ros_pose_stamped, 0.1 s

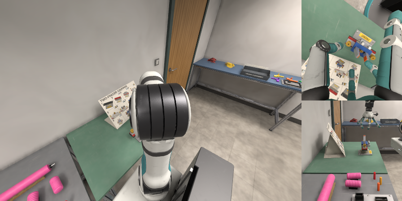R 341 -302 241, 9 -7 -99, 50 86 -2, 79, tips 0 -48 147, 111 -36 131, 28 38 147, -28 39 146, -113 -36 130. Base. Camera -8 117 771, 47 -62 -63, -80 -60 0
pose: {position: {x: 0.3415, y: -0.3018, z: 0.2410}, orientation: {x: 0.259, y: 0.964, z: -0.023, w: 0.051}}
gripper: {position: 0.0790}
thumb: {thumb_x: 0.0000, thumb_y: -0.0479, thumb_z: 0.1470}
index: {index_x: 0.1111, index_y: -0.0363, index_z: 0.1307}
middle: {middle_x: 0.0277, middle_y: 0.0380, middle_z: 0.1466}
ring: {ring_x: -0.0279, ring_y: 0.0385, ring_z: 0.1464}
little: {little_x: -0.1125, little_y: -0.0365, little_z: 0.1295}
base: {forward: 0.0000, left: 0.0000, turn_left: 0.000}

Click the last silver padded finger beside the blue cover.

pose: {position: {x: 0.3181, y: -0.3255, z: 0.2638}, orientation: {x: 0.414, y: 0.905, z: -0.038, w: 0.090}}
gripper: {position: 0.0801}
thumb: {thumb_x: 0.0000, thumb_y: -0.0483, thumb_z: 0.1469}
index: {index_x: 0.1131, index_y: -0.0370, index_z: 0.1287}
middle: {middle_x: 0.0282, middle_y: 0.0385, middle_z: 0.1465}
ring: {ring_x: -0.0283, ring_y: 0.0392, ring_z: 0.1463}
little: {little_x: -0.1129, little_y: -0.0366, little_z: 0.1293}
